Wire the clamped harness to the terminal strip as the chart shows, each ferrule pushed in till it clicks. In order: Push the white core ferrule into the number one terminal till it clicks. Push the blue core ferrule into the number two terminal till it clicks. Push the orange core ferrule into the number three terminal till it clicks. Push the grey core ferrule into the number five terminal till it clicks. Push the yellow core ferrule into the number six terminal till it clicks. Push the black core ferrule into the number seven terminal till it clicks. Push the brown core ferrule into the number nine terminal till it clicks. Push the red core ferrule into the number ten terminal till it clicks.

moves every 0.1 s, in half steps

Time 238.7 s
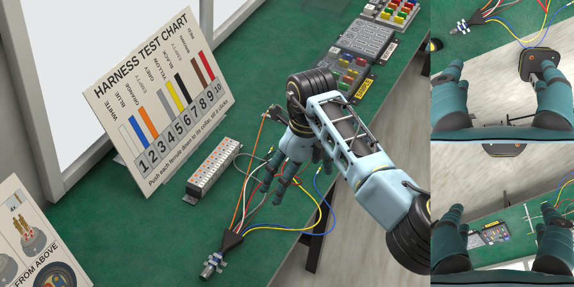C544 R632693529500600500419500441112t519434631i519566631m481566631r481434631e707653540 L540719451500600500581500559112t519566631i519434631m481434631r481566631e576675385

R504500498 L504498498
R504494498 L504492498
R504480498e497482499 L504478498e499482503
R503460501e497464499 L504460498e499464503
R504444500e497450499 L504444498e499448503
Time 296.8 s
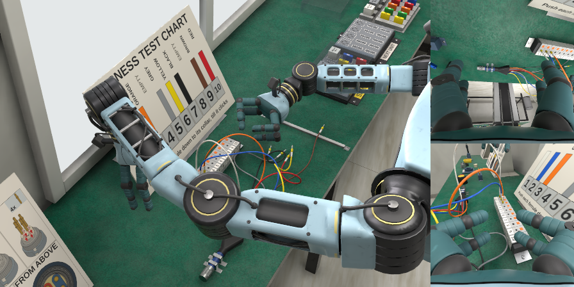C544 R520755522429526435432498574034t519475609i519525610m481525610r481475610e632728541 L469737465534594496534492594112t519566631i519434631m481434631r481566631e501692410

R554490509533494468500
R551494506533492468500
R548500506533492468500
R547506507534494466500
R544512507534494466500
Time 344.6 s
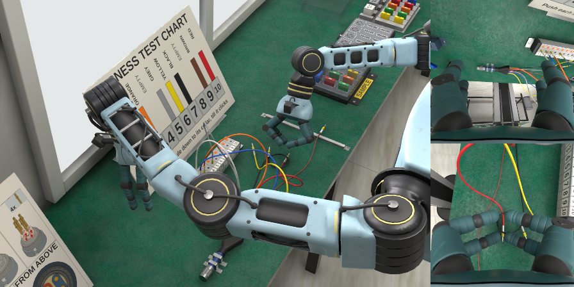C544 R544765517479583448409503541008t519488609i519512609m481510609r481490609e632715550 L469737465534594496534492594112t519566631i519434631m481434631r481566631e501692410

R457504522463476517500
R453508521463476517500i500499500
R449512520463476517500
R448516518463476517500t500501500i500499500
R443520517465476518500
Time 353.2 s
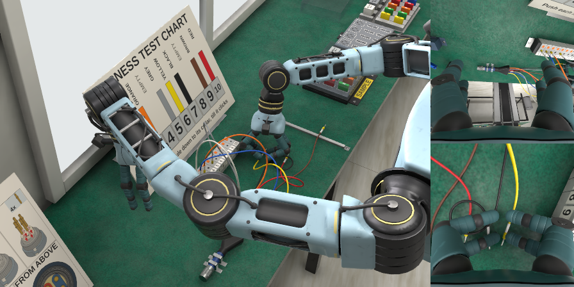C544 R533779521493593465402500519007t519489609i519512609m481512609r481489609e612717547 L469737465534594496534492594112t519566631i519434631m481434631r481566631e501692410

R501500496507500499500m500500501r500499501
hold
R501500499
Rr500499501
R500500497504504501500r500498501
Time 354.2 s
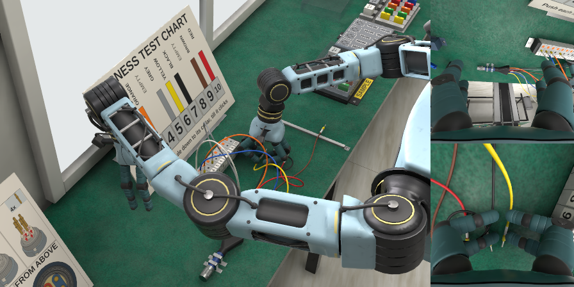C544 R531780520493598483405499533007t519489609i519512609m481512609r481488609e610717546 L469737465534594496534492594112t519566631i519434631m481434631r481566631e501692410

R493506493525518494500m500501501
hold
R499502496508506497500r500500501
hold
hold
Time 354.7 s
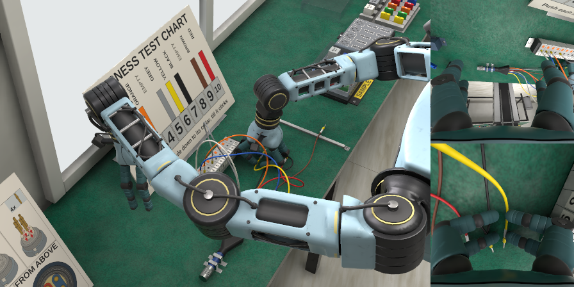C544 R531781520495600493408498539007t519489609i519512609m481512609r481488609e606717545 L469737465534594496534492594112t519566631i519434631m481434631r481566631e501692410

hold
hold
R501502499
R501506499
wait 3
Rt500505500i500495500m500495501r500504501
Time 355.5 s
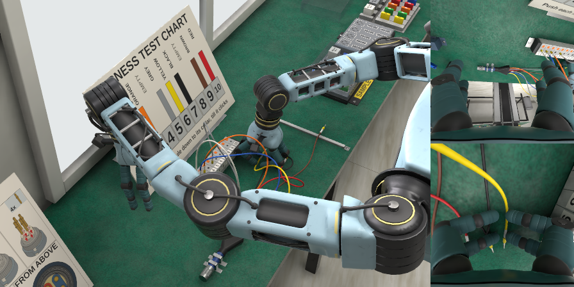C544 R531781520495600494408498539007t519489609i519512609m481512609r481488609e606717545 L469737465534594496534492594112t519566631i519434631m481434631r481566631e501692410

hold
Rt500505500i500495500m500495501r500504501
Rt500505500i500495500m500495501r500504501
Rt500505500i500495500m500495501r500504501
Rt500506499i500494499m500501500r500504500
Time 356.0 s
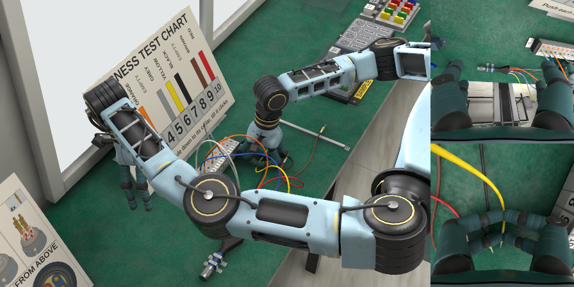C544 R530781520495600494408498539000t519495611i519507610m481506609r481493609e606717545 L469737465534594496534492594112t519566631i519434631m481434631r481566631e501692410

Rr500499500
Rt500503498i500495498m500499500r500501500
Rt500504496i500493495m500494498r500504498
Rm500494498r500504498
hold
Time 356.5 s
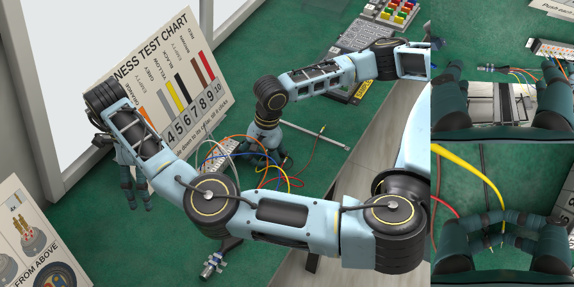C544 R530781520495600493408498539000t519496611i519507610m481506609r481494608e606717545 L469737465534594496534492594112t519566631i519434631m481434631r481566631e501692410

hold
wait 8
R504502499
R504500499
R504496499
R504492499
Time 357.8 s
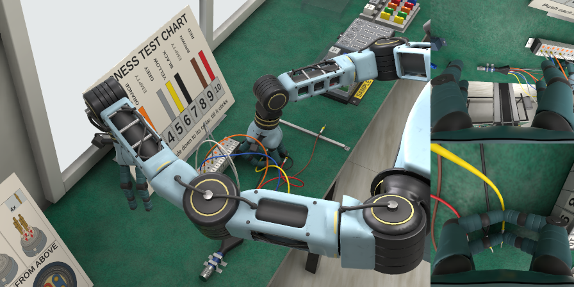C544 R531781520495600493408498539000t519496610i519507610m481506609r481494609e606717545 L469737465534594496534492594112t519566631i519434631m481434631r481566631e501692410

R504482499m500496497r500504498
R503470500497500503500t500505496i500493495m500495497r500505497
R503454500490502507500i500492494m500495496r500505496
R503442500483504511500t500506496m500494496r500506496
R504434501476506515500t500506495i500491493m500494495r500506495e535478524
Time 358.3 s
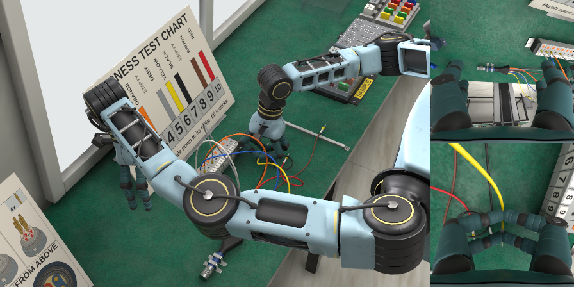C544 R531773520491599488408497540000t519496610i519507610m481506609r481494609e609715547 L469737465534594496534492594112t519566631i519434631m481434631r481566631e501692410

R504434501474506517500m500493495r500507495
R503452503480506514500t500507495i500490493m500492494r500508494
Rt500507494i500489492m500492493
Rm500491493r500509493
R501496499t500508494i500488491m500491492
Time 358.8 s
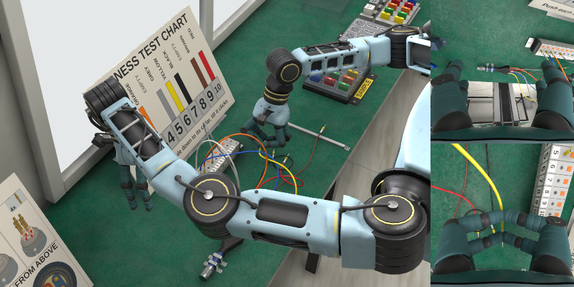C544 R531766520483596478410494543000t519496610i519507610m481505609r481494609e614712550 L469737465534594496534492594112t519566631i519434631m481434631r481566631e501692410

Rt500508494m500490492r500510492
Rt500508493i500488490m500490491r500510491
Rt500504496i500493494m500495495r500505495
Rt500501498i500498497m500499498r500501498
Rt500501498r500500498
Rt500501499m500500499r500500499
Rt500501499i500498498
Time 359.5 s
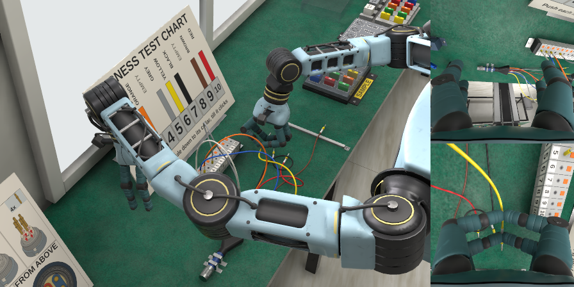C544 R531766520483596478410494543000t519495609i519508609m481506608r481494608e615712550 L469737465534594496534492594112t519566631i519434631m481434631r481566631e501692410

hold
Rm500501499r500500499
Rt500499498
Rt500499499r500499500
hold
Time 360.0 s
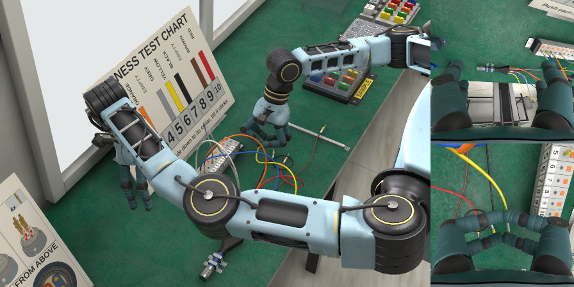C544 R531766520483596478410494543000t519494608i519507609m481507607r481494607e615712550 L469737465534594496534492594112t519566631i519434631m481434631r481566631e501692410

hold
hold
hold
Rm500499500r500501500
hold
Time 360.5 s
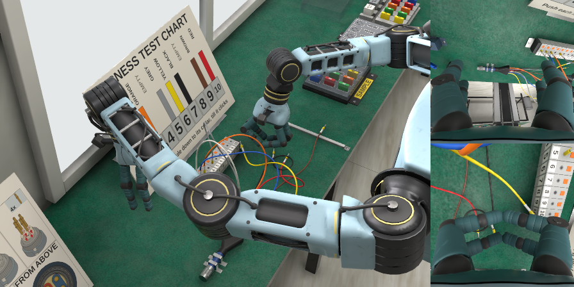C544 R531766520483596478410494543000t519494609i519507609m481507607r481493608e615712550 L469737465534594496534492594112t519566631i519434631m481434631r481566631e501692410

hold
hold
hold
Ri500498499m500498500
Rt500501499r500502499
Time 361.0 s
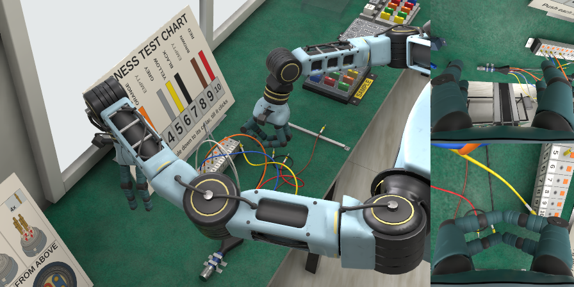C544 R531766520483596478410494543000t519494609i519507609m481507608r481493608e615712550 L469737465534594496534492594112t519566631i519434631m481434631r481566631e501692410

R500498497503494506500t500500499i500499499m500499500r500501500
R497498497510484516500t500496500i500503500m500503500r500497500
R494498497514476526500t500491501i500508501m500507501r500493501
R493498496517470531500t500491501i500509501m500508501r500492501
R492498494517468534500t500495500i500506500r500495500
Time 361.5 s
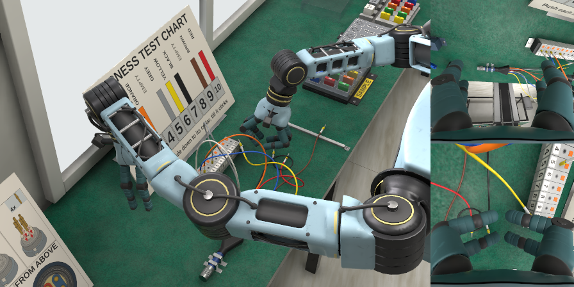C544 R530766520475595482407482532011t519486609i519513609m481512609r481488609e617712551 L469737465534594496534492594112t519566631i519434631m481434631r481566631e501692410

R490498496518468535500m500503500r500498500
R490500496518468535500
R490502496518468535500i500499500
R489504494518468535500t500501500
R487506493518468535500
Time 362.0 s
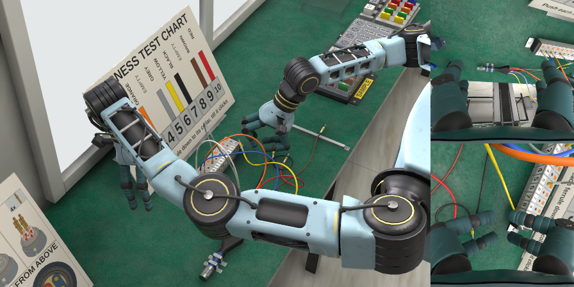C544 R527766519456589486410457508014t519485609i519515609m481515609r481486609e624712552 L469737465534594496534492594112t519566631i519434631m481434631r481566631e501692410

R484508490518468535500i500499500m500499500
R483510489520468534500
R480512489518468535500
R480514489518468535500
R484512490515474530500
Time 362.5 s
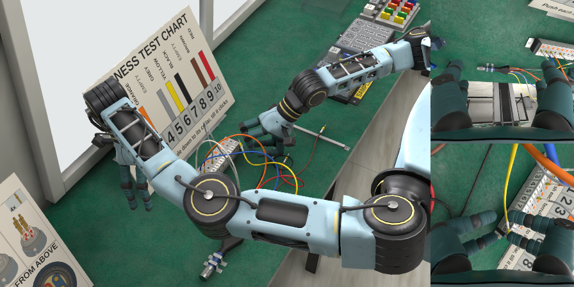C544 R523768518439578484425437481012t519485609i519514609m481514609r481486609e628714551 L469737465534594496534492594112t519566631i519434631m481434631r481566631e501692410

R490506493
R497502494506492509500
R500500497
hold
hold
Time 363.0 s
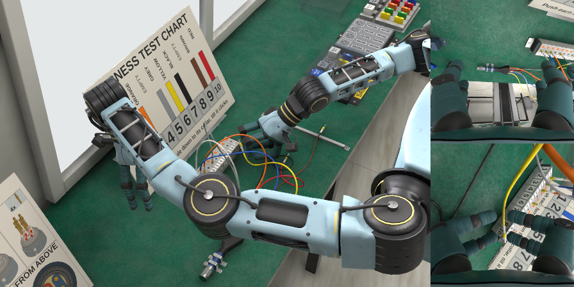C544 R521769517434573483432432473012t519485609i519514609m481514609r481486609e629714551 L469737465534594496534492594112t519566631i519434631m481434631r481566631e501692410

R494504497
R489508497
R484510496
R484512496
R486512494
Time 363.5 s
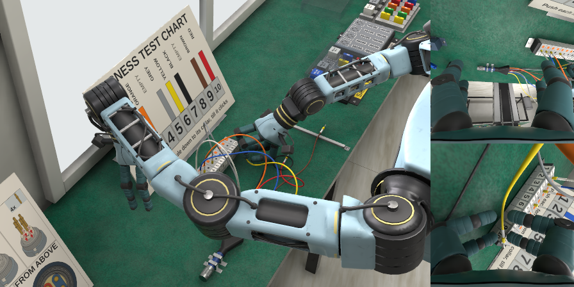C544 R519771516434573483431432473012t519485609i519514609m481514609r481486609e626716550 L469737465534594496534492594112t519566631i519434631m481434631r481566631e501692410

R487510496
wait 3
R501500499
hold
hold
Rt500505500i500496500m500496500r500505500
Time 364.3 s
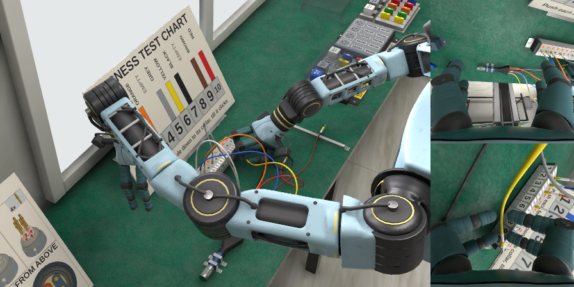C544 R517772516434573483431432473012t519485609i519514609m481514609r481486609e625717549 L469737465534594496534492594112t519566631i519434631m481434631r481566631e501692410

hold
Rt500501499i500497498m500497498r500503498
Rt500506496i500490493m500489493r500510493
Rt500502499i500497498m500496498r500503498
Rt500505498i500494497m500493496r500507496
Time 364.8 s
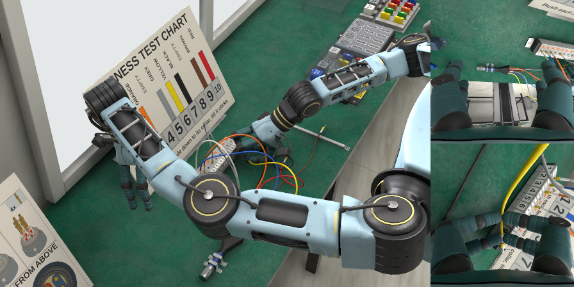C544 R517772516434573483431432473000t519492607i519508606m481508607r481492607e625717549 L469737465534594496534492594112t519566631i519434631m481434631r481566631e501692410

Rt500503499i500496498m500495497r500506497
Ri500497499m500496498r500505498
Rt500501500i500498500m500497499r500503499
Ri500499500m500498499r500502499
Rt500500501i500500501m500498499r500502499
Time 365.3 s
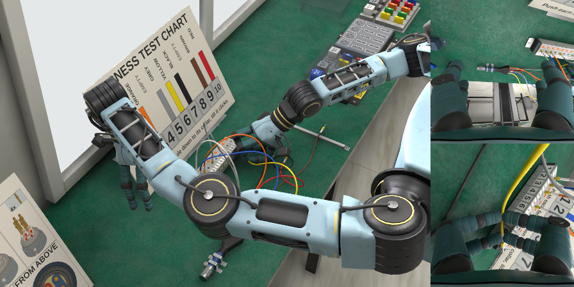C544 R517772516434573483431432473000t519492608i519507607m481508608r481492608e625717549 L469737465534594496534492594112t519566631i519434631m481434631r481566631e501692410

Rr500501500
Rm500499500
hold
Ri500500501
hold
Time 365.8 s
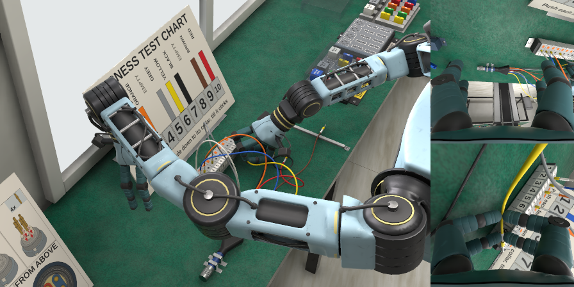C544 R517772516434573483431432473000t519492609i519508609m481509609r481491609e625717549 L469737465534594496534492594112t519566631i519434631m481434631r481566631e501692410

R503496500496500501500r500501500
R508484503482502499500
R514474506469506497500
R518464510459508496500
R518462510453508496500i500500499
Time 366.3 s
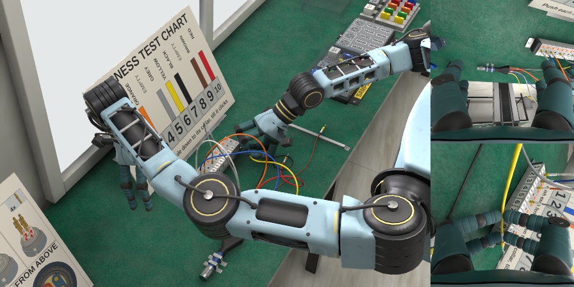C544 R519769517435571475430430484001t519492609i519509609m481509609r481491609e627714551 L469737465534594496534492594112t519566631i519434631m481434631r481566631e501692410

R516460510453508496500
R511462511453508496500
R506464509452510494500
R501466507451510496500t500498501i500501501m500501500r500499500e506498500
R496468504451510496500e501502499
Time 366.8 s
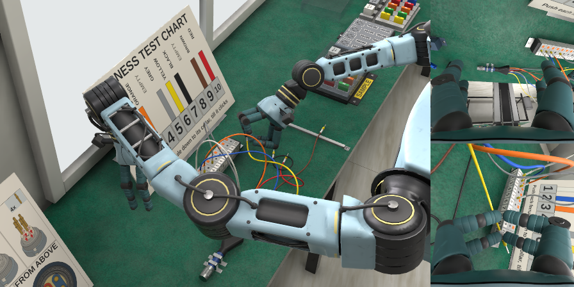C544 R521761519435561455427433515001t519491609i519509609m481509609r481491609e631711552 L469737465534594496534492594112t519566631i519434631m481434631r481566631e501692410

R492468503452508497500
R489470503452508497500i500501500
R486472500452508497500
R483474500452510497500
R482476499453510496500
